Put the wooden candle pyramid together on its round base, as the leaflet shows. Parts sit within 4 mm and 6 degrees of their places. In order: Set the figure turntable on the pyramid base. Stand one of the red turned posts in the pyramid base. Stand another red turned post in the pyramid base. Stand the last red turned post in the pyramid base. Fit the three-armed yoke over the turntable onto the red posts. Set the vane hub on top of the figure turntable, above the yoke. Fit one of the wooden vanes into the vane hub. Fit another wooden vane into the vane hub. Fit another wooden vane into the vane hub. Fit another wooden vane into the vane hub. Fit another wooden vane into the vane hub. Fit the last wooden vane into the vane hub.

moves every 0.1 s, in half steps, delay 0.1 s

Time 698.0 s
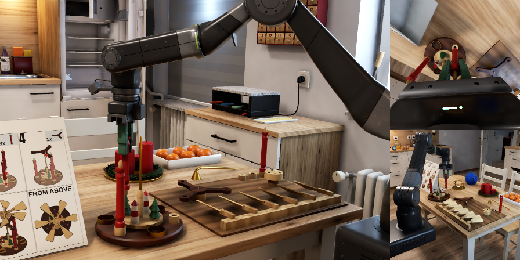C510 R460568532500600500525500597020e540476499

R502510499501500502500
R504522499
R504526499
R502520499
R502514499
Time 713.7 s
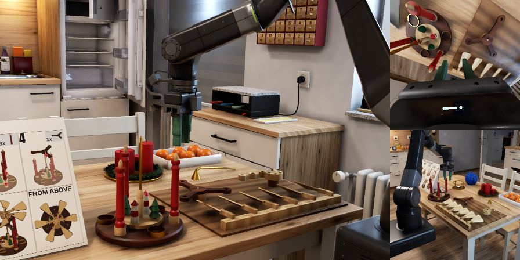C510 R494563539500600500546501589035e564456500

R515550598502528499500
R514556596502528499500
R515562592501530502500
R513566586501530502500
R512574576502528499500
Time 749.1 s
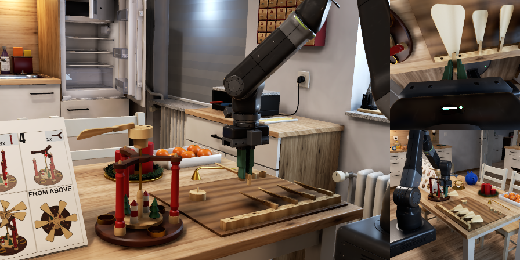C510 R533579532503600497588499548009e577449499

R432414489502518499500
R426422489502518499500
R422426490502518499500
R417428489502516499500
R415432488502516499500
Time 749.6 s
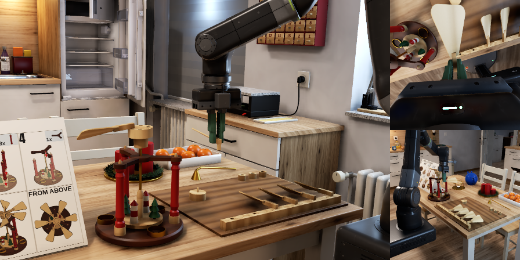C510 R513557530503600499594497533009e580447494

R412436487502518499500
R411438487502518499500
R408444486502518501500
R406450487502516501500
R404460485502516501500
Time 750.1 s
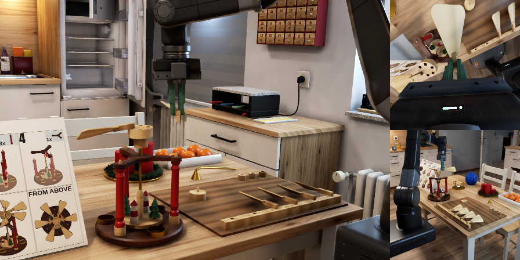C510 R488540526504600500598496517009e569452492

R406472487502516499500
R430498490502512499500
R459518496501508502500
R485518498501504502500
R498510499
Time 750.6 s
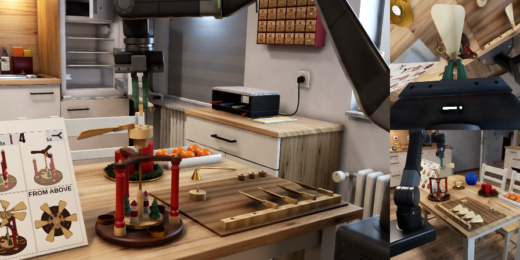C510 R470538524505600501600495506009e553462492

hold
hold
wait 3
R504498501
hold
hold
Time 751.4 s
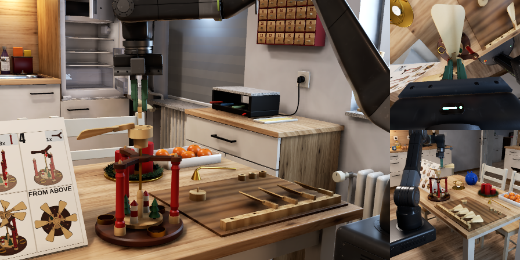C510 R470540524504600501600495506009e553463492

hold
R504508501
R506520500499500502500
R506522500
R504516501
R502514501499500502500
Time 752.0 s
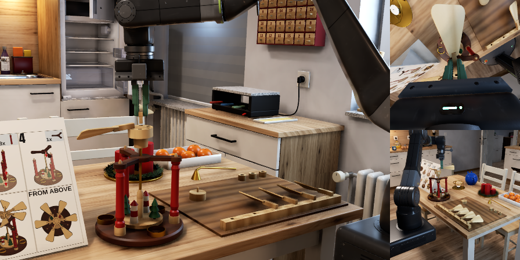C510 R470543524504600501600496506009e553463493

R504514501497500503500
R506514500497500505500
R506514500497500505500
R504508501
hold
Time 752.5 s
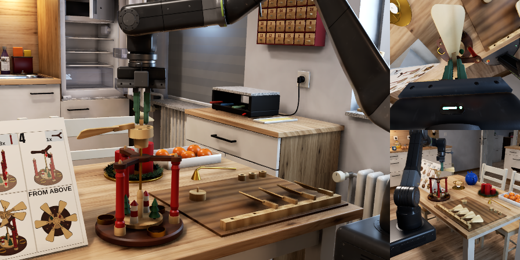C510 R471547524501600499600499506009e554463493

hold
hold
R502498499500500500513
R502496499
hold
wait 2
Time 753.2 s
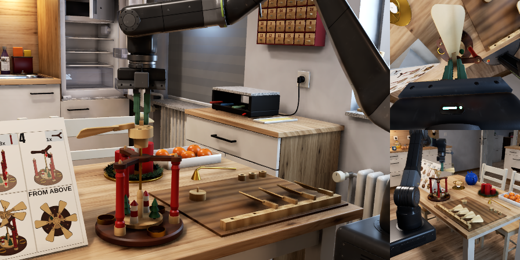C510 R470548524501600498600500506017e553463494

hold
hold
hold
R504476501501498502500
R506452500
R522430504498494501500
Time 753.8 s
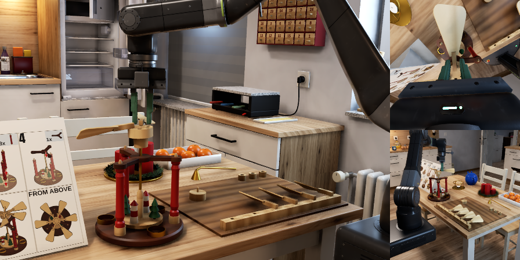C510 R470546524500600499600500507022e554462493

R540424509498488499500
R569444515500486500500
R593478518500486500500
R603510521499486498500
R601532524499488498500
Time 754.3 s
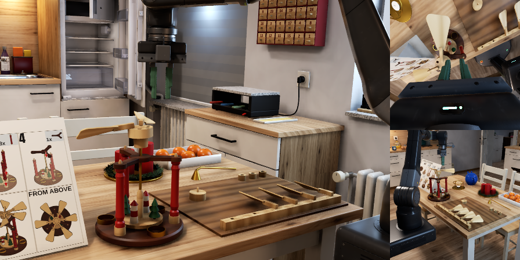C510 R484532527500600498599500517022e567453493

R596546521499488498500
R594550520500486500500
R592556520500486500500
R589558519499486498503
R585562518499486498500
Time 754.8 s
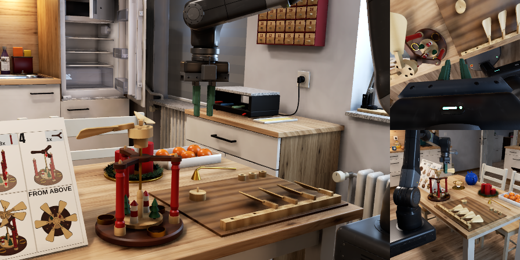C510 R509544533501600497596500529022e582446494

R583566519500486500500
R582568517500488500500
R581570517500488500500
R576572517499486498500
R574574517498486499500
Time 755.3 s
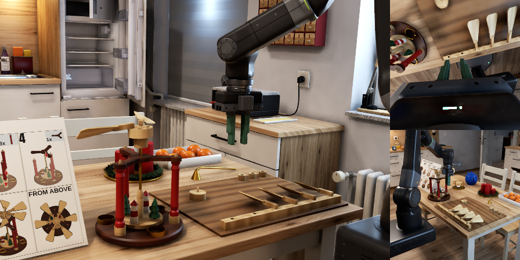C510 R531563538501600497591500540025e587445496

R572578516500488500500
R569582515500488500500
R562584512500486500500
R552582512500488500500
R535568506500490500500
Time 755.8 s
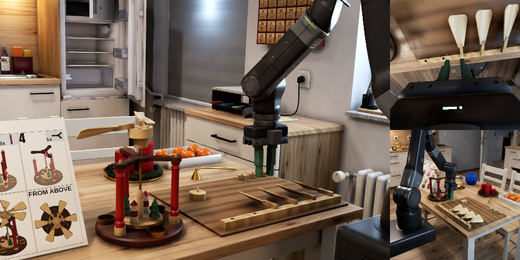C510 R550585542502600496586500552025e581449505

R520550502500494500500
R508528500
R502512501
hold
hold
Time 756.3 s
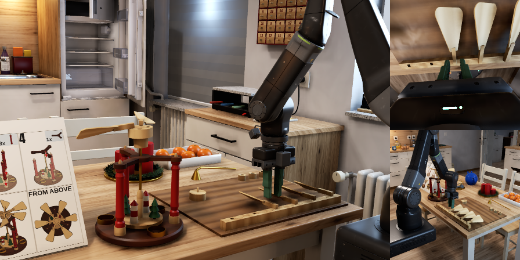C510 R555597543502600496583500556025e574454512

hold
hold
R501500498
R499500498
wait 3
R500512500500498500497
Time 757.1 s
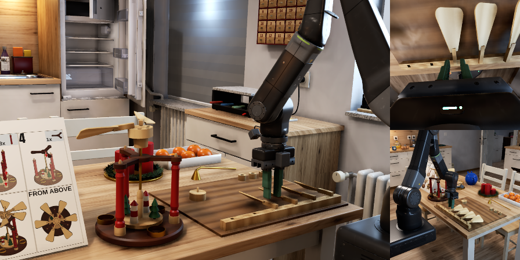C510 R554597543502600496583500556025e574454512

R499526498
R499530498
R502526499
R502516499
hold
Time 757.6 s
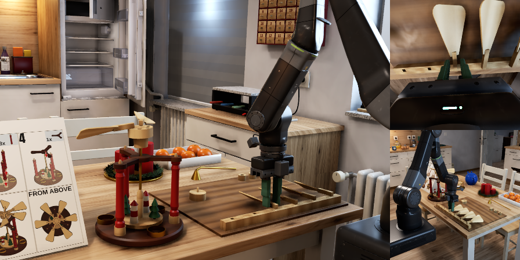C510 R554603543503600496583500556025e569458515

hold
R502498499500500500493
hold
R500498500500500500494
hold
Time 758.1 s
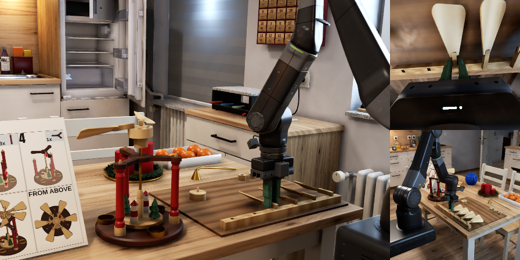C510 R554603543503600496583500556009e568458516

R500498500500500500497
hold
R500498500500500500497
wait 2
R500482500
R500466500
R502454499
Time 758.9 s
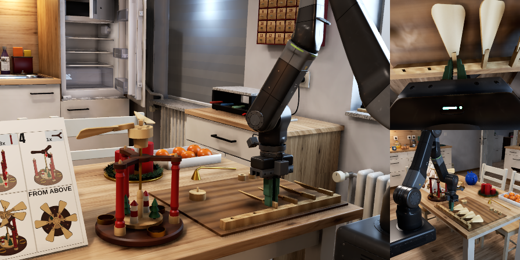C510 R554601543503600495583500556009e569458515

R502452499501498502500
R499452498501486502500
R497450497500474500500
R492448494500468500500
R487444491500464500500
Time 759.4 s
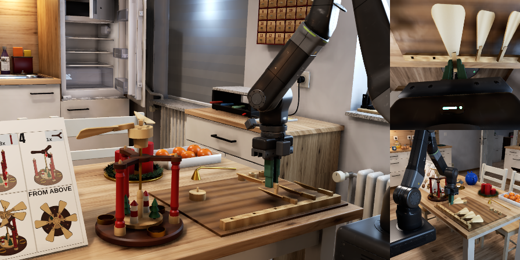C510 R553588543503600496575500566009e579450508

R482444489501462502500
R476444489499462502500
R473448485498462501500
R470450484500462500500
R468452483500464500500
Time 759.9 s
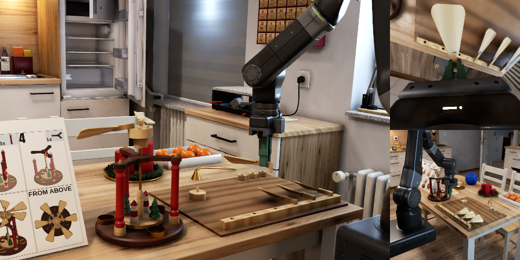C510 R547574540503600497547501588009e588445500

R465454481498464501500
R464458477498462501500
R462460478501462502500
R461460476501462502500
R461462474498462501500
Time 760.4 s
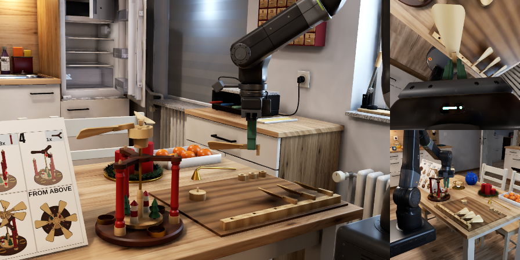C510 R537562534503600498514501599009e591443494

R459464475498462501500
R457466475498464501500
R458466473498464501500
R458468473499462502500
R456468473501462502500
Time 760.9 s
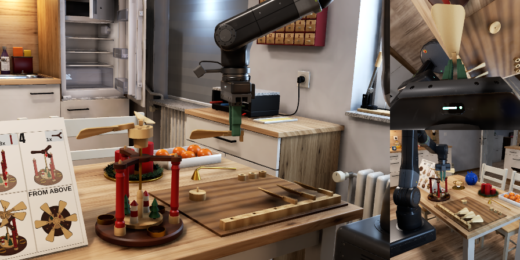C510 R525552527504600498479503598009e591443491

R456470473500462500500
R456472472498462501500
R454472472498464501500
R452472473498464501500
R453474475500462500500
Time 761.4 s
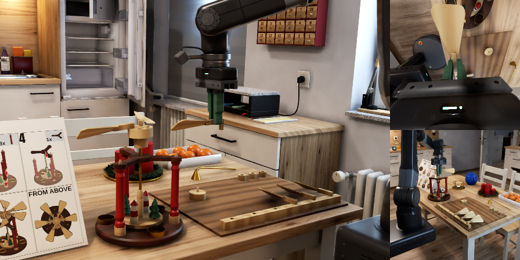C510 R513545520504600499446503584009e587444488

R453476475500462500500
R453478475498462501500
R451480475499462502500
R451480477498464501500
R449480478498464501500
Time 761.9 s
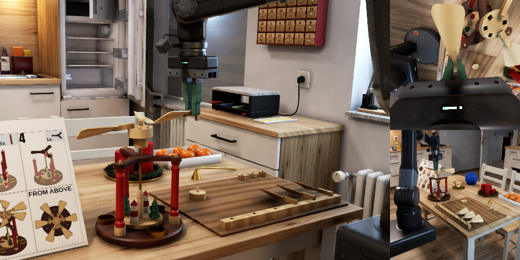C510 R499539513504600500420503560009e580447487

R446482481498462501500
R446486481500462500500
R446488481500462500500
R445490485498462501500
R444494488498462501500
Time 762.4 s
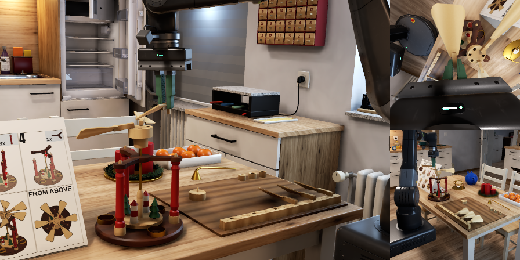C510 R484535508505600501404504528009e569452485

R445502490500464500500
R450510492500466500500
R463518496498474501500
R480522498499482502500
R494516500
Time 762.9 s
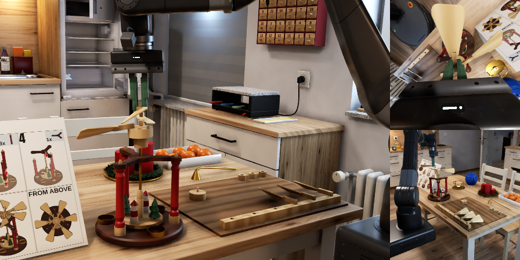C510 R471538506505600501400505499009e557459485

R500508500
R502502499500500500500
hold
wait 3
R504498501
hold
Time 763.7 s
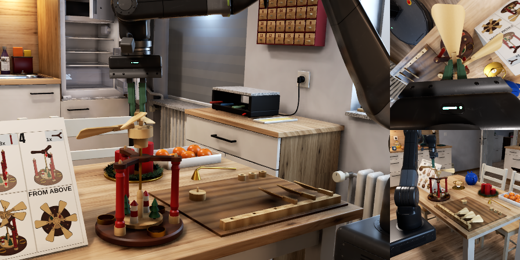C510 R470540506505600501400505497009e556460485

hold
hold
R504510499
R506520498
R506520498
R504514501501500502500
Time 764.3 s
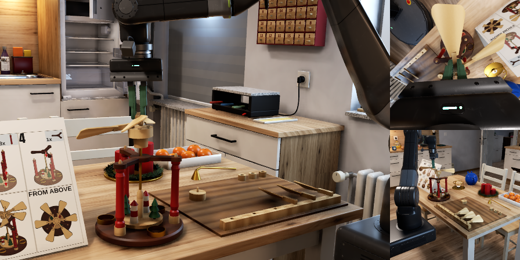C510 R471542506505600501400505497009e556460485

R504514501501498502500
R506514500499496504500
R506514500498496507500
R509514502498496507500
hold
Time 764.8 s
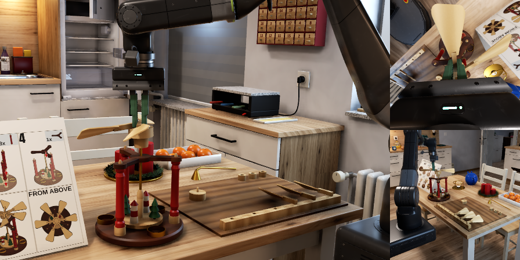C510 R471547506502600501400502495009e556459485

R502502499501498502500
R502500499
hold
hold
R502498499500500500513
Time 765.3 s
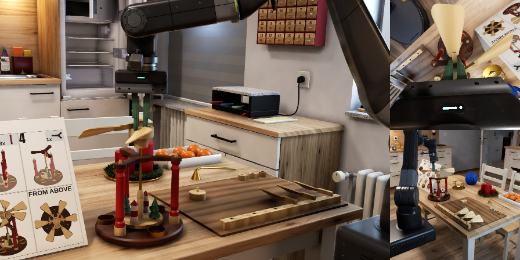C510 R472548506500600501400500493009e557459485

R502496499
hold
hold
hold
hold
